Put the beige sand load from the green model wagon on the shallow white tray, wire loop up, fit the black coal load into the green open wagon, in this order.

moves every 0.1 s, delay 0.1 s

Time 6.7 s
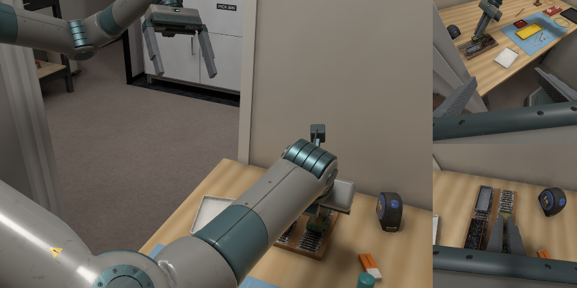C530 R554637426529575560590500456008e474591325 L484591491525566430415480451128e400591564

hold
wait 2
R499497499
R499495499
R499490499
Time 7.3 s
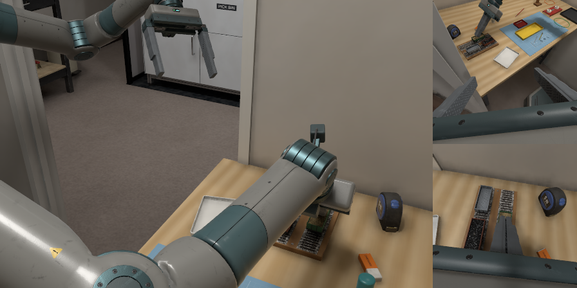C530 R554637426529575560590500456000e474591325 L484591491525566430415480451128e400591564

R499485499
R499482499
R499480499
R492480501
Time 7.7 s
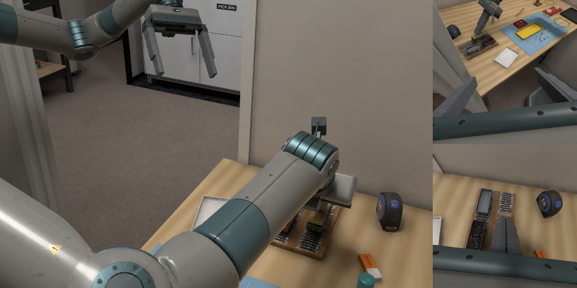C530 R554633425529575559590500456000e474589324 L484591491525566430415480451128e400591564

R480483504
R463488507
R447493510
R435497511
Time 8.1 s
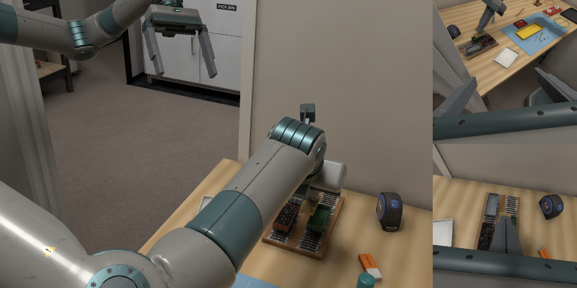C530 R547628427530575559590500456000e474588322 L484591491525566430415480451128e400591564

R429501512
R428506512
R428512513
R434517512
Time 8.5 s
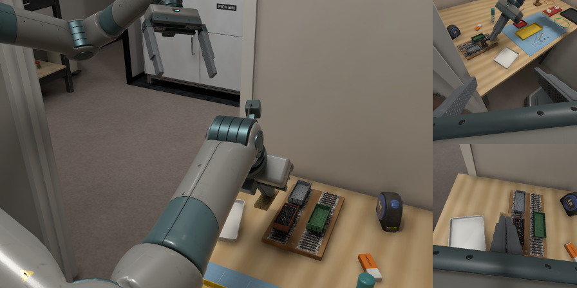C530 R524629431530575559590499456000e469591315 L484591491525566430415480451128e400591564

R442522511
R455523508e488518498
R469521506e491514499
R482516503
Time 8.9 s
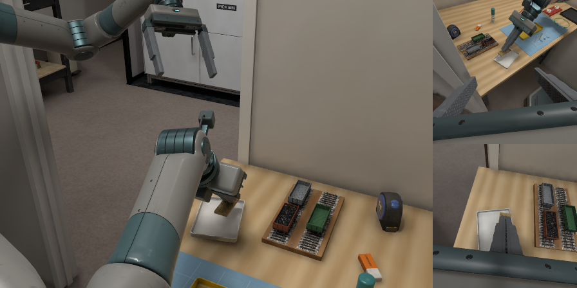C530 R506636434530575559590499456000e464598313 L484591491525566430415480451128e400591564

hold
hold
hold
hold
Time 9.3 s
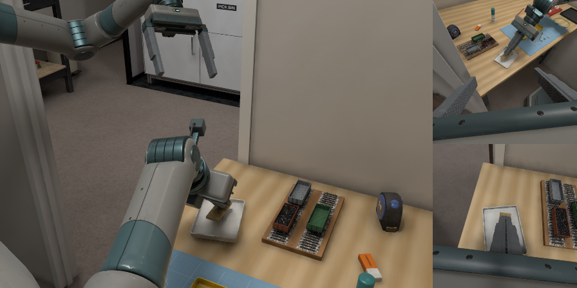C530 R503639435529575560590500456000e462600313 L484591491525566430415480451128e400591564

hold
R499501499
R499503499
R499505499
R499505500
R499505500
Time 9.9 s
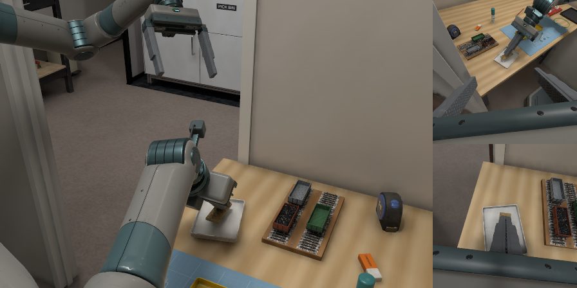C530 R503640434529575560590500456000e462601313 L484591491525566430415480451128e400591564

R499505500
R499505500
R499504500
R499504500
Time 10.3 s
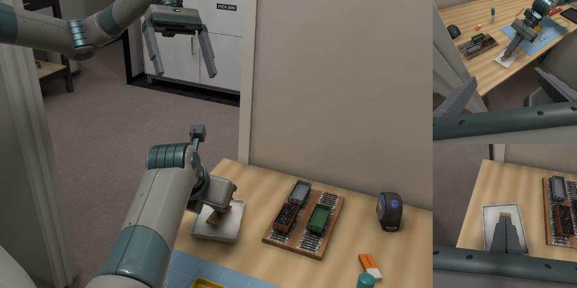C530 R503643434529575560590500456000e461602313 L484591491525566430415480451128e400591564

R499503499
hold
hold
R499500499500500500540
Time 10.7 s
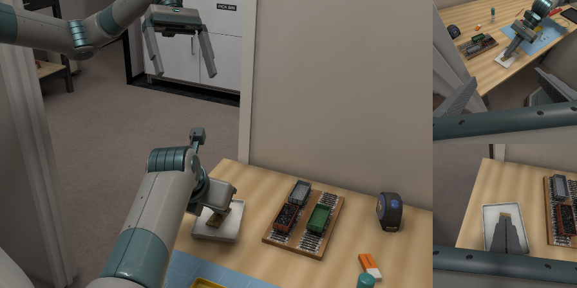C530 R503644435529575560590500456000e461602313 L484591491525566430415480451128e400591564

R499500500500500500540
R499500500500500500540
R499499500500500500517
hold
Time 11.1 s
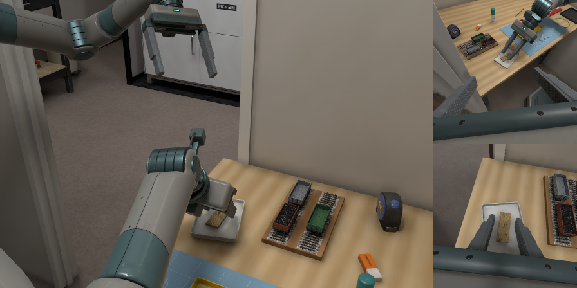C530 R503644435529575560590500456058e461602313 L484591491525566430415480451128e400591564

hold
R500498500
R501492499
R504483498
R513474496
R523467494
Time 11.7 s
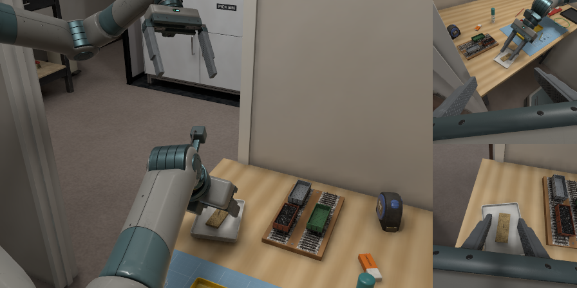C530 R504642434529575560590500456058e461601313 L484591491525566430415480451128e400591564

R536467492
R545470490
R552476489
R554482488
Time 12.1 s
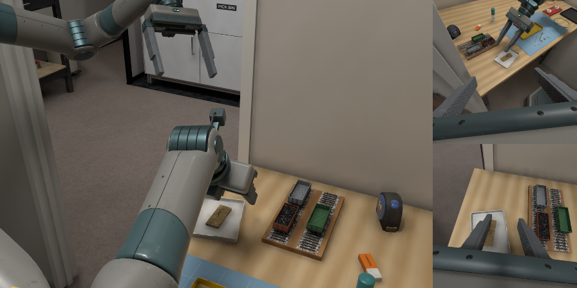C530 R514632432529575560590500456058e466595313 L484591491525566430415480451128e400591564

R551488488499500500500
R545494489
R534498492
R524502494
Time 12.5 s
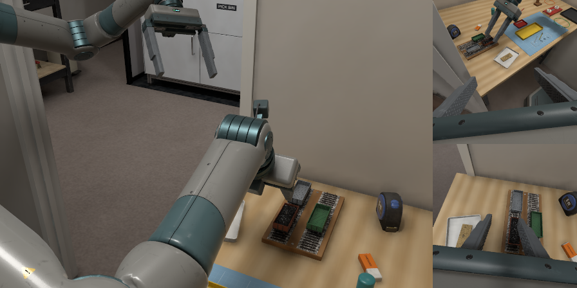C530 R531628429528575559590500456058e470590316 L484591491525566430415480451128e400591564

R514501496
hold
hold
hold
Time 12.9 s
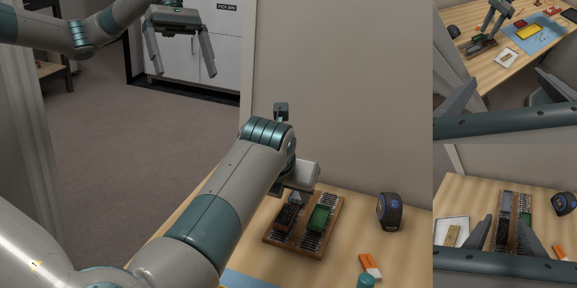C530 R538629427529576559590500456058e471589317 L484591491525566430415480451128e400591564

hold
R498505499500500500460
R497510498500501500460e499502499
R497515497500501500460
R497516497500500500484
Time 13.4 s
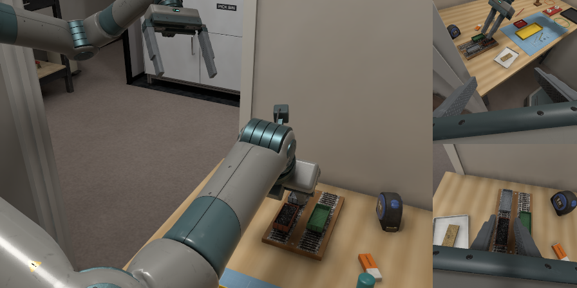C530 R538630427529576559590500456025e471589317 L484591491525566430415480451128e400591564

R497516498500500500500
R498514498
R498510499
R499506500
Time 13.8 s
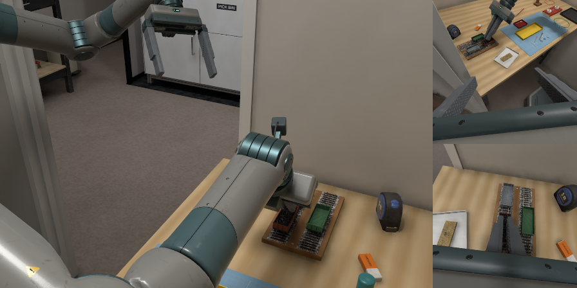C530 R537636426529576559590500456008e470591316 L484591491525566430415480451128e400591564

R499503500
hold
hold
hold
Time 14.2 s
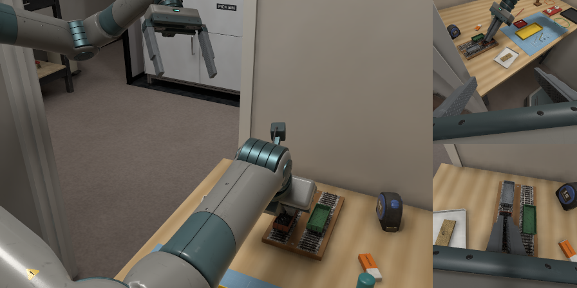C530 R537637426529576559590500456008e469592316 L484591491525566430415480451128e400591564

R499499499500500500492
hold
hold
hold
R499498500
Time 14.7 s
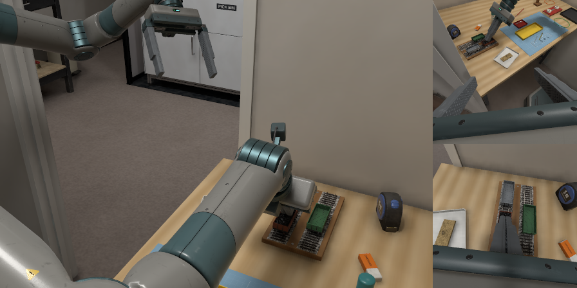C530 R537637426529576559590500456001e469592316 L484591491525566430415480451128e400591564

R499495500
R499490500
R499485500
R499482500
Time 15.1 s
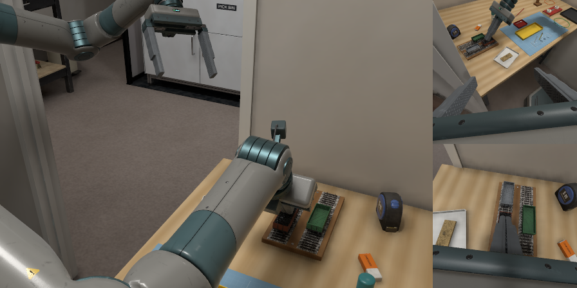C530 R537636426529576559590500456001e469592316 L484591491525566430415480451128e400591564

R499480500
R503483499
R510488499
R517494500
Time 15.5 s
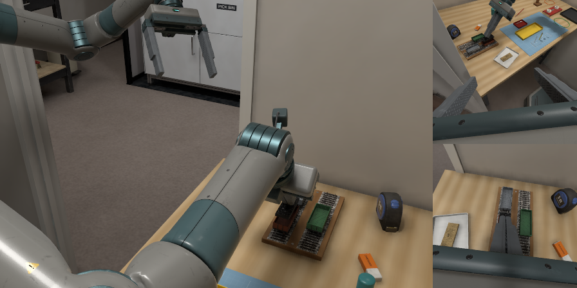C530 R538630426529576559590500456001e470589316 L484591491525566430415480451128e400591564

R521500500
R518502500
hold
hold
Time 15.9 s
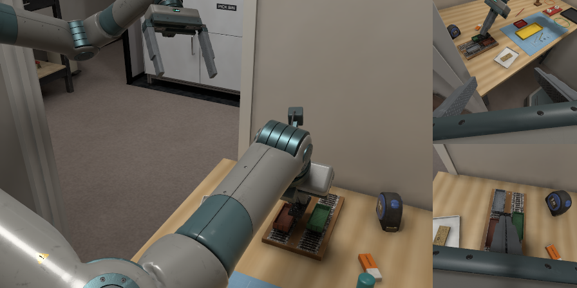C530 R544630426529576559590500456001e472588319 L484591491525566430415480451128e400591564

hold
hold
R507500500497500497500
R514501500494499495500
R519502500490499493500
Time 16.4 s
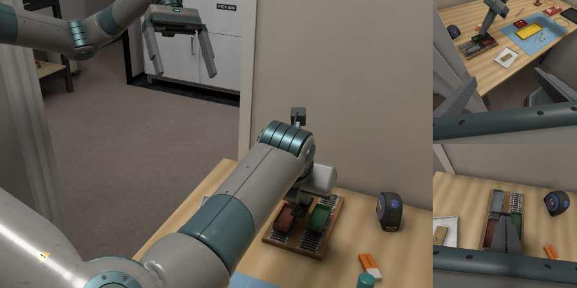C530 R545630426529576558590499456001e473588320 L484591491525566430415480451128e400591564

R519503499488499492500
R515503499489499492500
R512503499491500493500
R506502499494500496500
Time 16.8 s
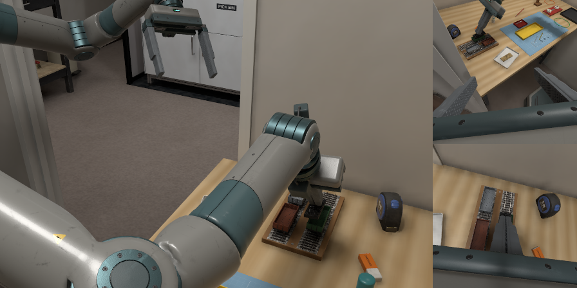C530 R551632426535579550590487458001e476586325 L484591491525566430415480451128e400591564

R503500499
hold
hold
hold
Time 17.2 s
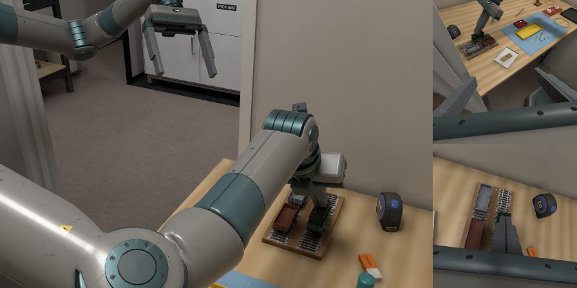C530 R553632426538581546589482459001e477585327 L484591491525566430415480451128e400591564

R499500499
R499502500
R499504500
R499505500
R499504500
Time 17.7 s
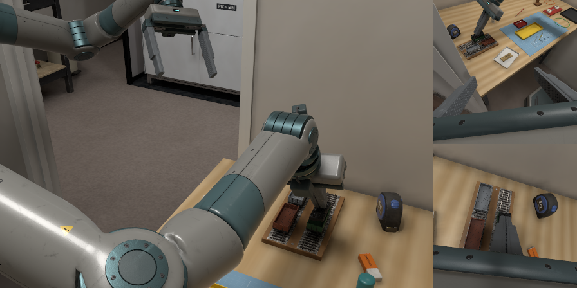C530 R553633426538581546589482459001e477586327 L484591491525566430415480451128e400591564

hold
R498501500
R498500502
R498500502502500501500
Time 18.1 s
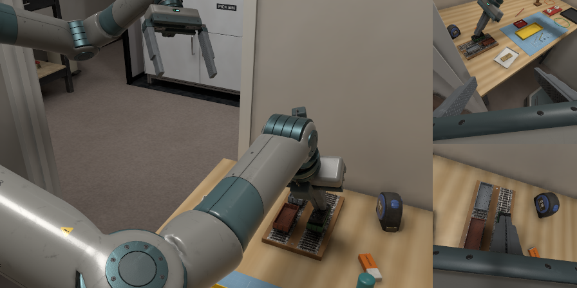C530 R553635426538581546589482459001e477586327 L484591491525566430415480451128e400591564

R499500501507500504500
R499501499510501506500
R500502499512501507500
R500502498512500507500
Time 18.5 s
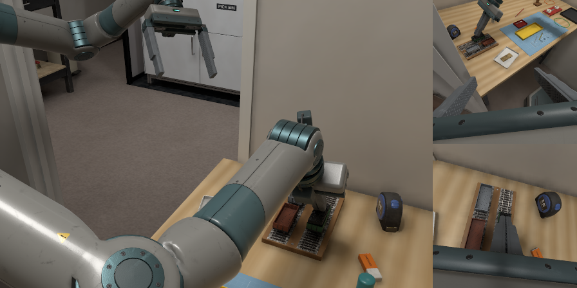C530 R553635426534579551590489457001e476587326 L484591491525566430415480451128e400591564

R500503498509500506500 L499499500
R500503498
R499504499
R499504499
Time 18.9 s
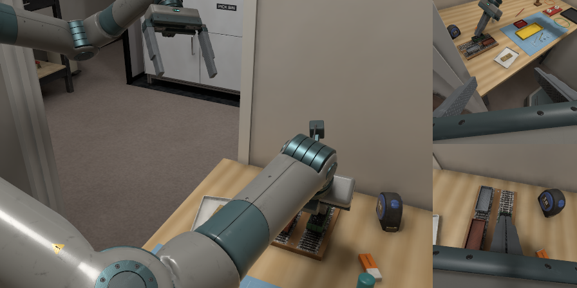C530 R554637426529576558590499457001e475590325 L484591491525566430415480451128e400591564

hold
hold
hold
hold
R499500499500500500540
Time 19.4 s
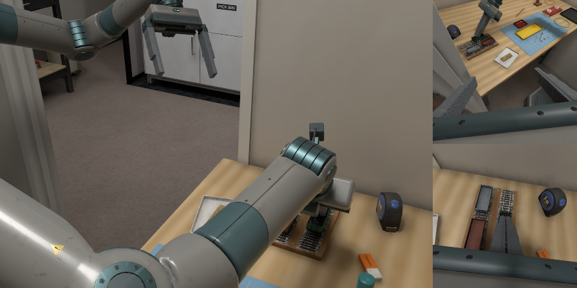C530 R554637426530576558590499456001e474590325 L484591491525566430415480451128e400591564

R499500499500500500540
R499500499500500500540
R497501501500500500538
R491501503500499501500
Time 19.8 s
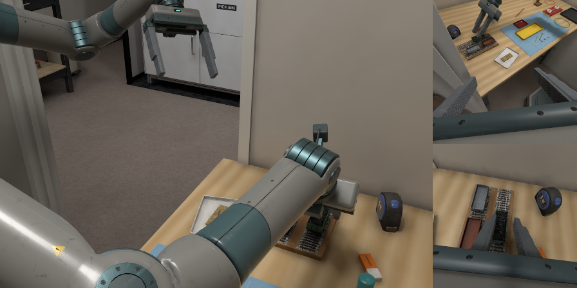C530 R557637424532575558589497455050e474590325 L485591490525566430415480451128e400591564

hold
R482502509
hold
hold
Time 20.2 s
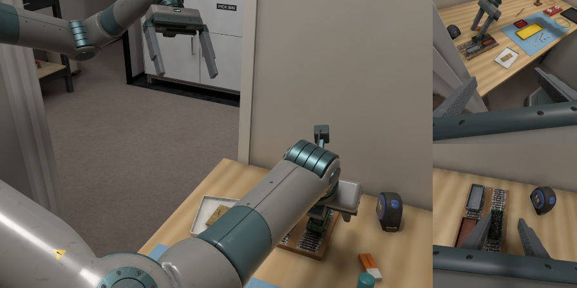C530 R558637423534574557588495453059e474590324 L485591490525567430415480451128e400591564

hold
R483502509 L498499501
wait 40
R482497509
R482489508
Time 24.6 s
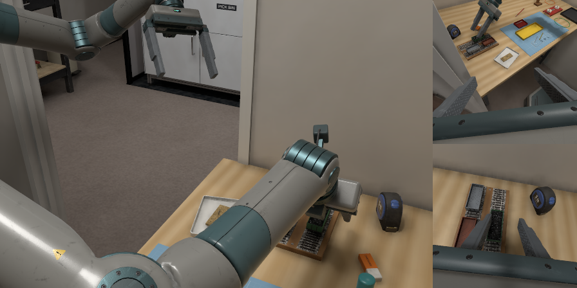C530 R558637423535574557588494453059e474590324 L485591490525567430415480451128e400591564

R481476506
R479461503
R479447497
R490450487
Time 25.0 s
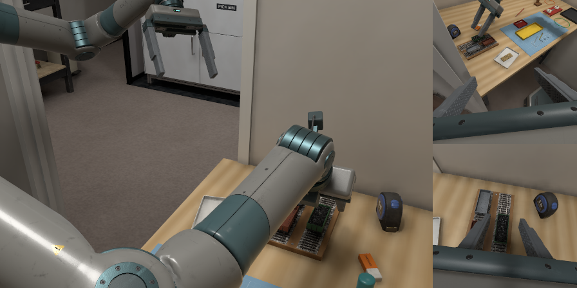C530 R553629425532575558589496455064e474588323 L484590491525566430415480451128e400591564

R496459487 L502501500
R498467488 L504501499
R497476492
hold
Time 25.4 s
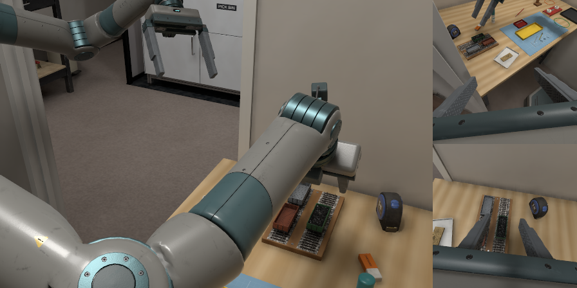C530 R552616421530576558590498456064e475581319 L485591491525566430415480451128e400591564

hold
hold
hold
R499499501
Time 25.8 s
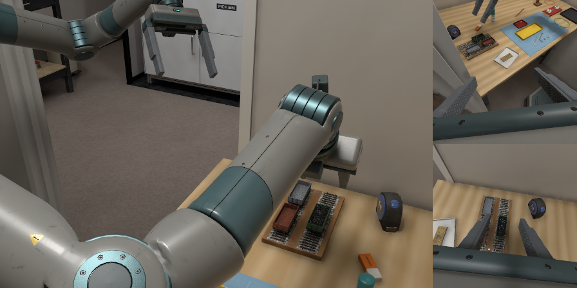C530 R551614420530576558590498456064e475580318 L484591491525566430415480451128e400591564

hold
hold
hold
R498498500
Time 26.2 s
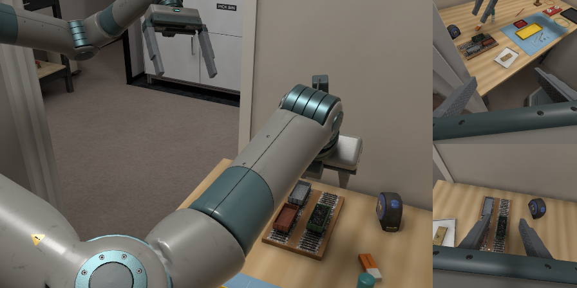C530 R551614420530576558590499456064e475580318 L484591491525566430415480451128e400591564

hold
hold
hold
hold
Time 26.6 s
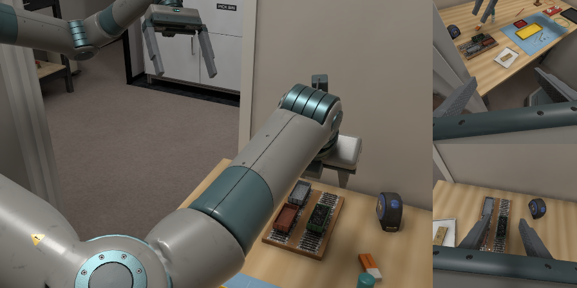C530 R551614420530576558590499456064e475580318 L484591491525566430415480451128e400591564

R499499500
hold
hold
hold
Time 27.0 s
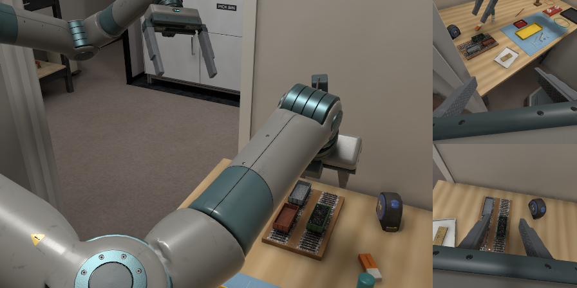C530 R551614420530576558590499456064e475580318 L484591491525566430415480451128e400591564

done
